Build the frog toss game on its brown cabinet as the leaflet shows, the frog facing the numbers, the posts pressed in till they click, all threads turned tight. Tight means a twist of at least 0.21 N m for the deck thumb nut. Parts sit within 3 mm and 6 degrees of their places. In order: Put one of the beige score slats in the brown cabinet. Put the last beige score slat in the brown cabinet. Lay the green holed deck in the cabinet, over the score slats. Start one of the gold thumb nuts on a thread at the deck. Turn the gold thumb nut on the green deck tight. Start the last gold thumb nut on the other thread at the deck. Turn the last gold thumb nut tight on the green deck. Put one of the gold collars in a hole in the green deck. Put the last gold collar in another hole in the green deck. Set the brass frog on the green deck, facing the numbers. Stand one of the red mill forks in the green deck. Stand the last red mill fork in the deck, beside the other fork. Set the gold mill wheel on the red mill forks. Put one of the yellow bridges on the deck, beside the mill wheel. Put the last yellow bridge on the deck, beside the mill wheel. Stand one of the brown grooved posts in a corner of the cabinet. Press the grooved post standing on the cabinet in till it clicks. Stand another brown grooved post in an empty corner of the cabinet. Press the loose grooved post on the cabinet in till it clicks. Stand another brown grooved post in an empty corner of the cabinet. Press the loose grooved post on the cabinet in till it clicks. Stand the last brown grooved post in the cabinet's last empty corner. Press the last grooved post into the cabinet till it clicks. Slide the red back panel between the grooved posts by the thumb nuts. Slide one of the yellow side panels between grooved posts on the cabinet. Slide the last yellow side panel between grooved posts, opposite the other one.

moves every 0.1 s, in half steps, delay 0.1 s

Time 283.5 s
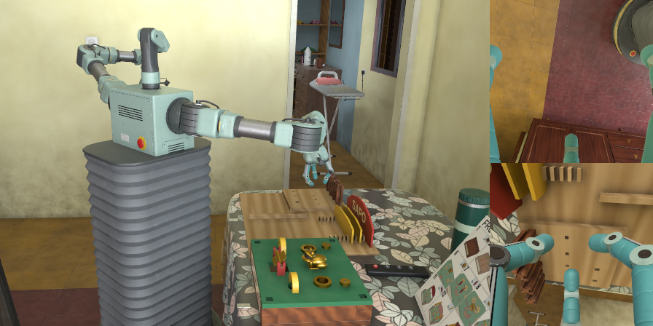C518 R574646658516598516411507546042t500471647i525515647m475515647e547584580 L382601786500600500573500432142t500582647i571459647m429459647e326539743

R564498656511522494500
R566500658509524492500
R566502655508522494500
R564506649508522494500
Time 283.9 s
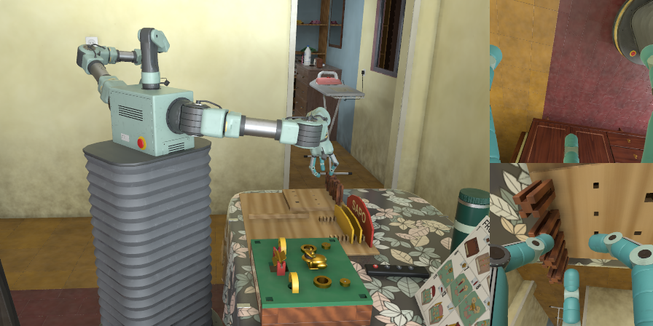C518 R583646681520596518417506556042t500471647i525515647m475515647e550586600 L382601786500600500573500432142t500582647i571459647m429459647e326539743

R561510639508520494500
R548520613508516494500
R535526582505512493500
R520522543
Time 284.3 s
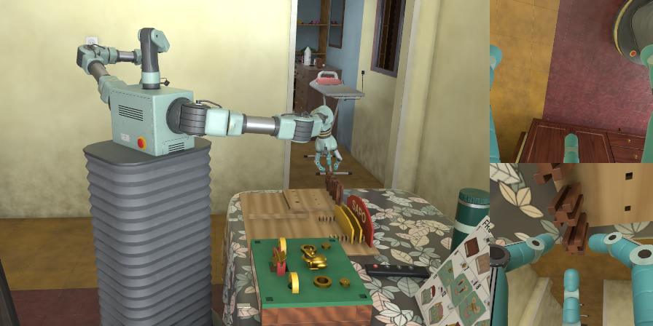C518 R593648704524595519424506565042t500471647i525515647m475515647e547588627 L382601787500600500573500432142t500582647i571459647m429459647e326539742

hold
hold
hold
R500498497
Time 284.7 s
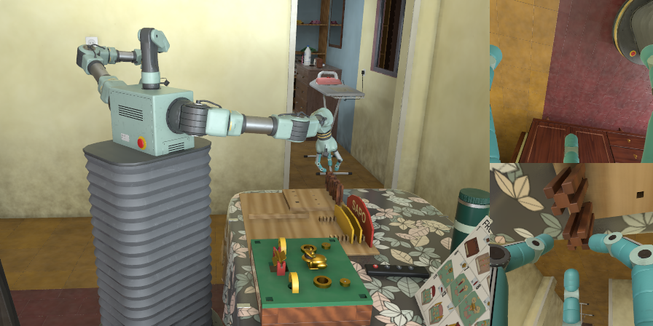C518 R594651708526595519425507566042t500471647i525515647m475515647e544590635 L382601786500600500573500432142t500582647i571459647m429459647e326539742

hold
hold
hold
hold
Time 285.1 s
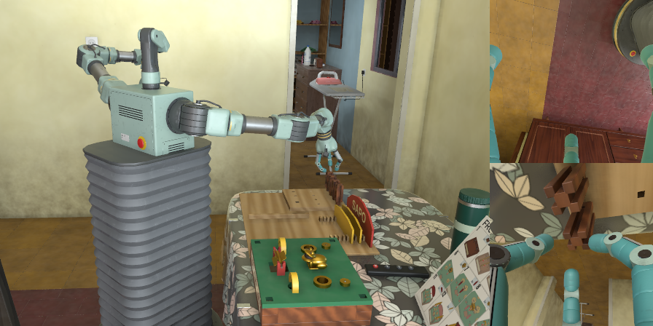C518 R595651708526595519425507566042t500471647i525515647m475515647e544590635 L382601786500600500573500432142t500582647i571459647m429459647e326539742

hold
R499496493
hold
hold
hold
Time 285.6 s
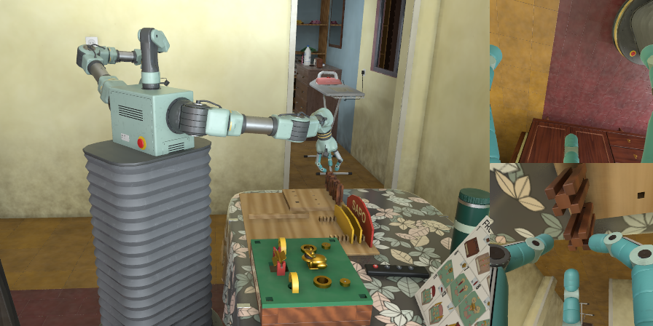C518 R595651708526595519425507566042t500471647i525515647m475515647e544590635 L382601786500600500573500432142t500582647i571459647m429459647e326539742

hold
R499520496
R499542496
R499558496
R500556497
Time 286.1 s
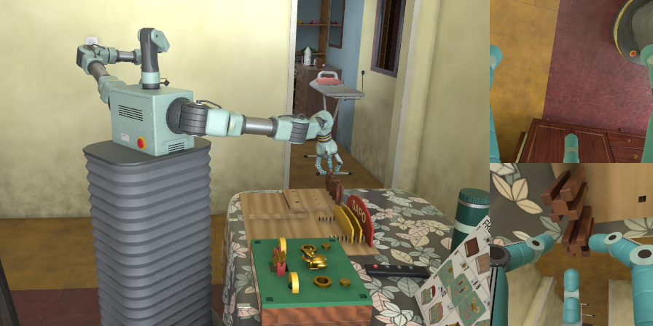C518 R595655708526595519425507566042t500471647i525515647m475515647e544592635 L382601786500600500573500432142t500582647i571459647m429459647e326539742

R500536497
R497518497
hold
hold
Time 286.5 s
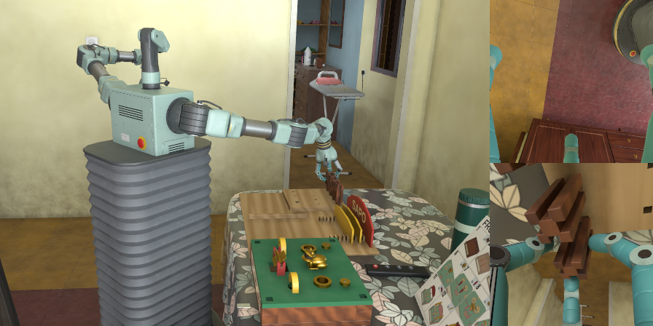C518 R595661708526595519425507566042t500471647i525515647m475515647e543596636 L382601786500600500573500432142t500582647i571459647m429459647e326539742

hold
hold
Rt500509500i493496500m507496500
Rt500513500i490494500m510494500
Rt500513500i489494500m510494500
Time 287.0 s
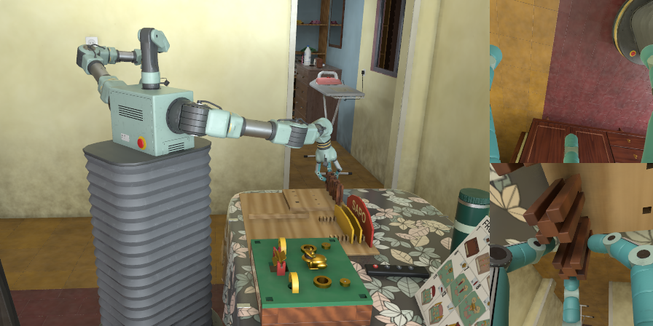C518 R595661708526595519425507566036t500475647i523513647m477513647e543596636 L382601786500600500573500432142t500582647i571459647m429459647e326539742

Rt500502498i497498498m503498498
Rt500507495i490494494m510493494
R500500497501500502500t500513492i483490489m517489489
R500486497t500516492i481489489m519489489
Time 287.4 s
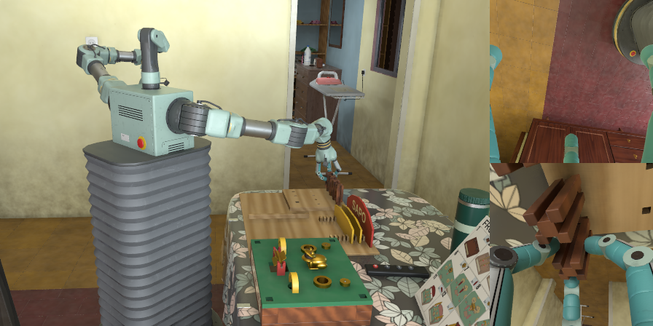C518 R595661708526595519425507566030t500477647i520512647m480512646e543596636 L382601786500600500573500432142t500582647i571459647m429459647e326539742

R500466497t500515493i482490490m518489490
R499432496i483490491m517489491
R496398495
R493366488502498499500t500510496i489494495m511491495
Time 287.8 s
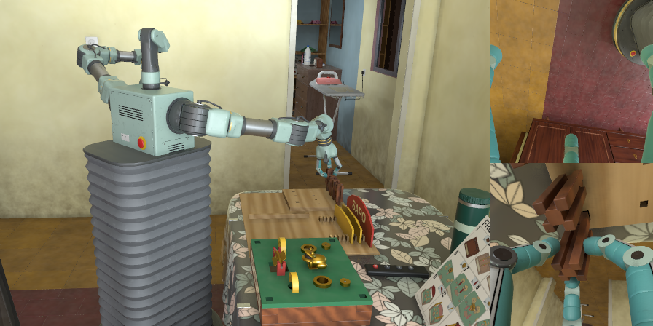C518 R595655708525595520425506566029t500478646i519511646m481512646e543594636 L382601786500600500573500432142t500582647i571459647m429459647e326539742

R487350477500494500500t500512495i487493493m513490493
R474358452500486500500t500510496i488494495m511491495
R456388420500476500500t500512495i486492493m513490493
R440430387500468500500t500513494i485491492m515489492
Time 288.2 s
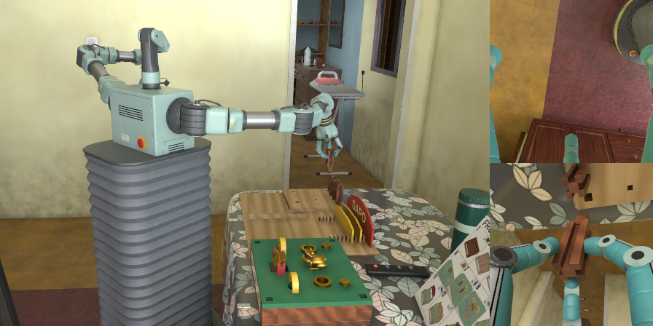C518 R592632704525594521423507563029t500478646i519511646m480512646e547581629 L382601787500600500573500432142t500582647i571459647m429459647e326539742

R428468366500460500500t500515493i483490491m517488490
R420496356498456501500
R418508353500454503500
R415512353500454503500m516488491
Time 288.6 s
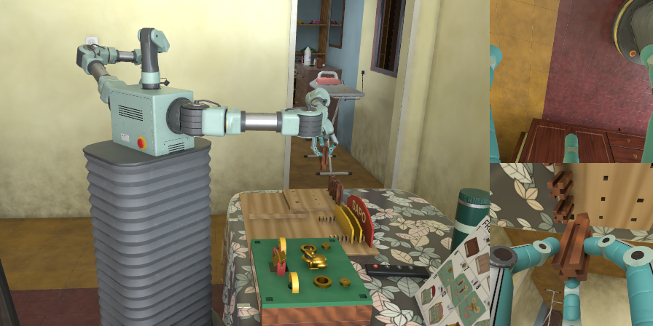C518 R579627680520594527409507541029t500478646i519511646m481512646e550578596 L382601786500600500573500432142t500582647i571459647m429459647e326539742

R415512353500456503500
R415510353498456501500
R416510354498456501500
R418510353498454501500
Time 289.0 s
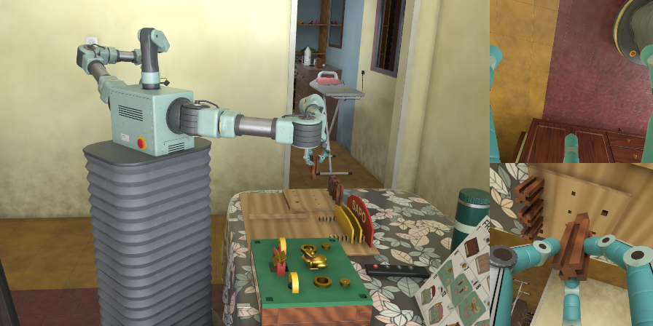C518 R567628659513594530402507521029t500478646i519511646m481512646e545579576 L382601786500600500573500432142t500582647i571459647m429459647e326539743

R416512354498454501500
R416510354501454502500
R416510354501456502500
R417508356500456500500e389482379
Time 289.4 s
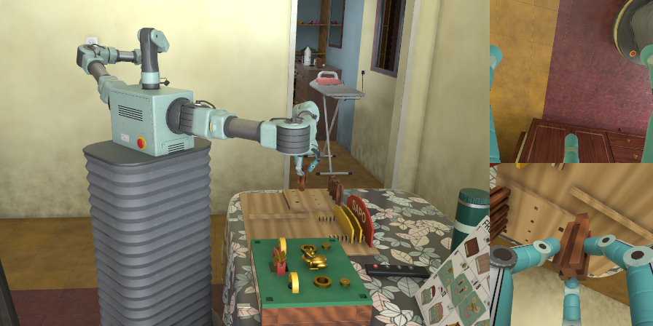C518 R553631635505594532400507495029t500478646i519511646m481512646e533577551 L382601786500600500573500432142t500582647i571459647m429459647e326539743

R417508356498456501500e380482389
R416508357498454501500m515487491e373486400
R416510357498454501500e366482410
R416510357500454500500
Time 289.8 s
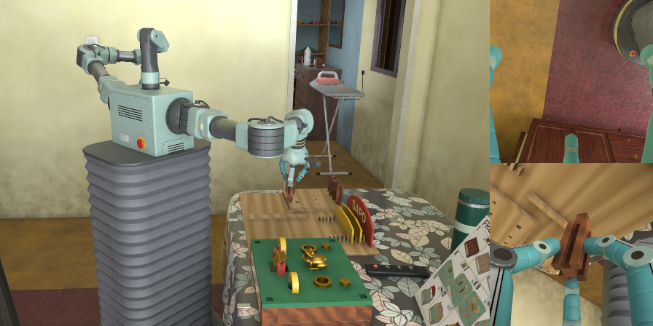C518 R540632611497595532405507470029t500478646i519511646m481512646e513574531 L382601786500600500573500432142t500582647i571459647m429459647e327538743

R417510356500456500500
R417512356498456501500e356460446
R416512357498456501500e365462463
R418516360498456501500
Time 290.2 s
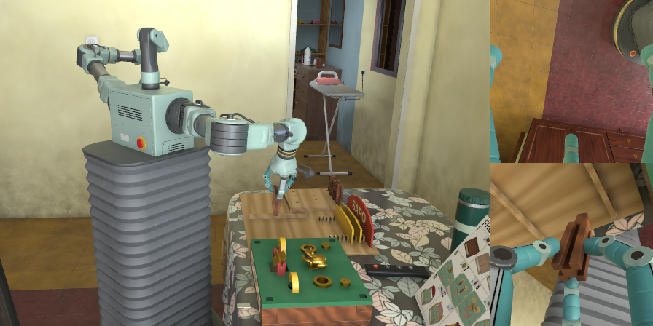C518 R526634587489595531415507447029t500478646i519511646m480512646e489569519 L382601786500600500573500432142t500582647i571459647m429459647e327538743

R422520368500456500500
R433526385500462500500
R448530411500470500500e439480498
R466526442500482500500
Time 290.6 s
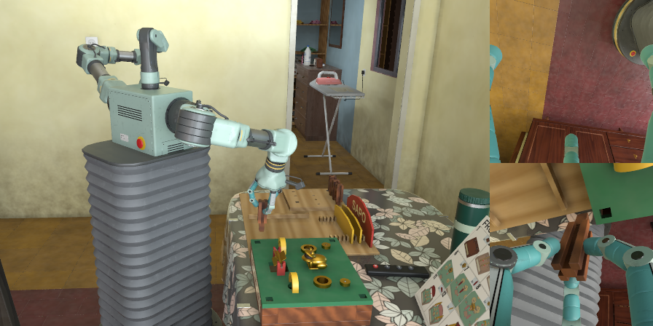C518 R514638566482595527430507429029t500478646i519511646m480512646e469563515 L382601786500600500573500432142t500582647i571459647m429459647e327538743

R483518470500490500500
hold
R499500496
hold
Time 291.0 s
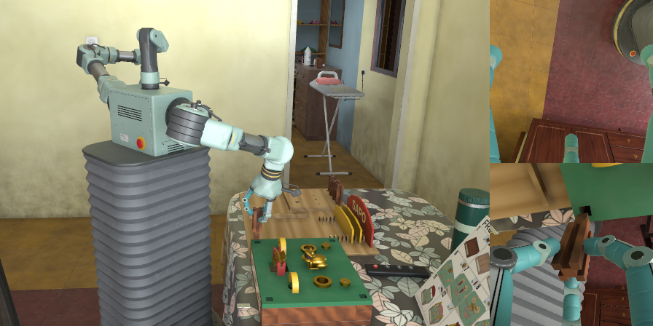C518 R511641561481594526434507425029t500478646i519511646m480512646e464562515 L382601786500600500573500432142t500582647i571459647m429459647e327538743

R499498498498500501500
R499498498
hold
Ri484490492m516486491
R499502498499504496500
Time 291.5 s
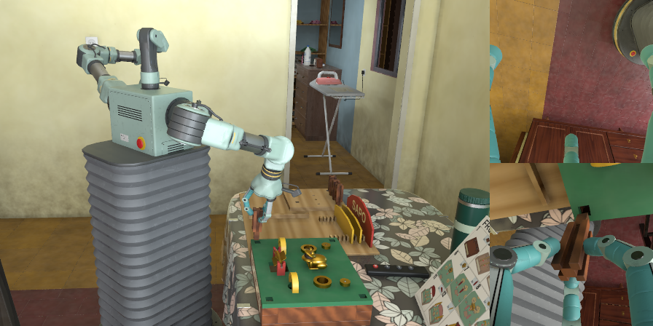C518 R511641561480595526434506425029t500478646i519511646m480512646e464561515 L382601786500600500573500432142t500582647i571459647m429459647e327538743

R497508497497508493500
R497512497497508490500
R497512497
R499512498
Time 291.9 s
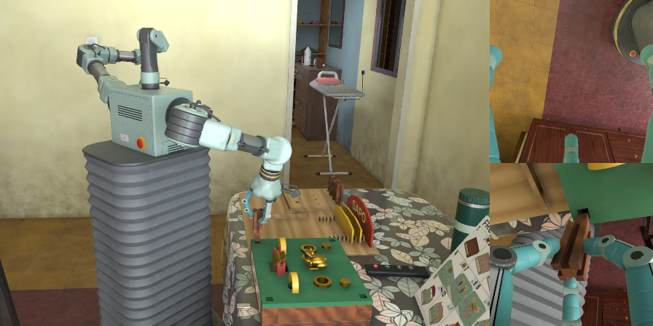C518 R511643561484595525432508427029t500478646i519511646m480511646e462562515 L382601786500600500573500432142t500582647i571459647m429459647e327538743

R499512498
R500512500
R499512498
R499512498
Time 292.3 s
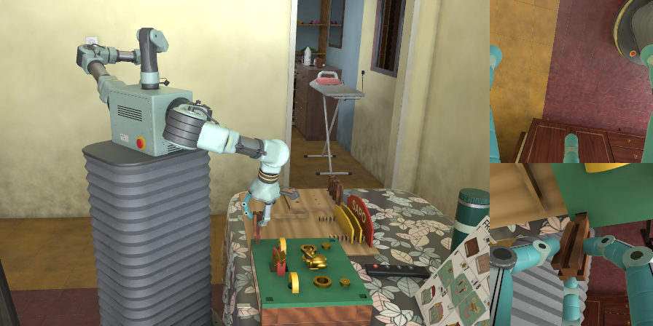C518 R511645561485596525432508427028t500478646i519511646m480511646e462564514 L382601786500600500573500432142t500582647i571459647m429459647e327538743

R499510498
R499510498
R499510498
R499512498
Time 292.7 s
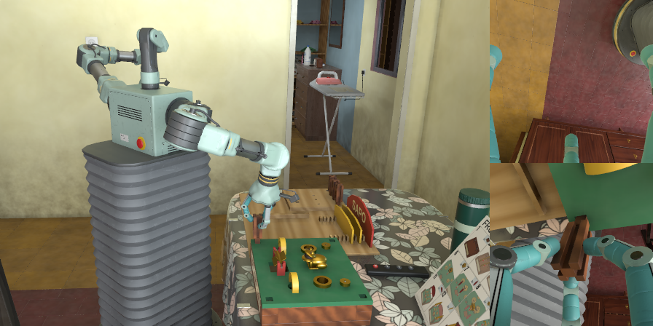C518 R511647561486596525432509427028t500478646i519511646m480511646e463565514 L382601786500600500573500432142t500582647i571459647m429459647e327538743

R499512498
R499512498
R499512498i486490492
R499512498
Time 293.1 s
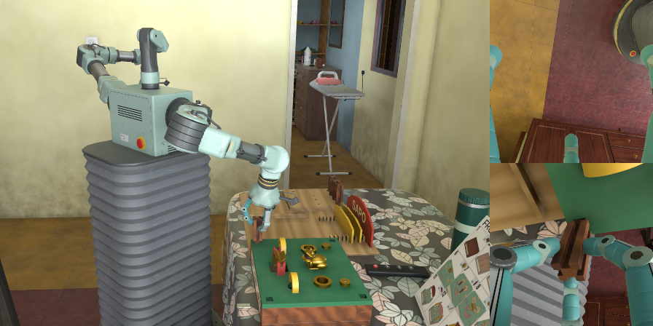C518 R511649561485596525432508427028t500478646i519511646m480511646e463566514 L382601786500600500573500432142t500582647i571459647m429459647e327538743

R499512498
R499508498
hold
hold
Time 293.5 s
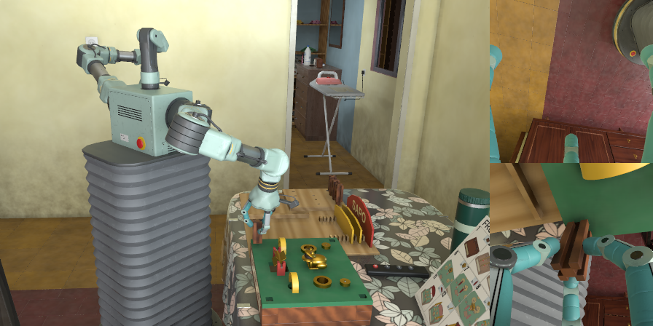C518 R511651561485596525432508427028t500478646i519510646m480511646e464567514 L382601786500600500573500432142t500582647i571459647m429459647e327538743

R499490498t500514494i487491493m514488492
R499480498t500506498i494496498m507494497e496494501
R499462498t500499500i501500500m499500500e488486502
R499448498t500498500i501501500m499501500e487478503
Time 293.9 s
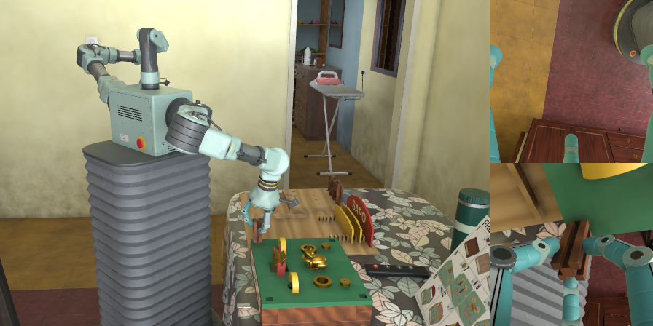C518 R511650561485596525432508427030t500477647i519510646m480511646e463566514 L382601786500600500573500432142t500582647i571459647m429459647e327538743

R494446502t500498500i502501500m497501500e485474504
R491452505t500498500i502501500m498501500e488478504
R491470505
Ri502501500
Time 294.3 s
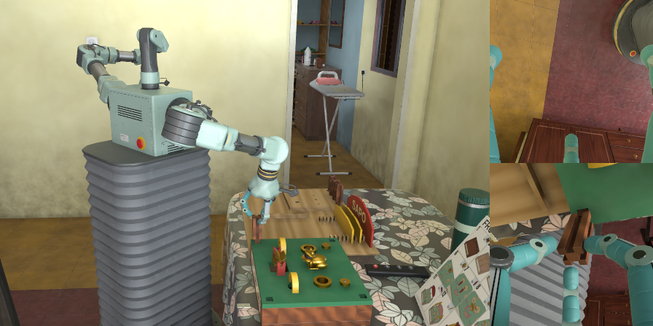C518 R510642561486596525432508427035t500474647i521512646m477512646e461562514 L382601786500600500573500432142t500582647i571459647m429459647e327538743

Rt500499500i502501500m499501500
Ri502502500
hold
hold
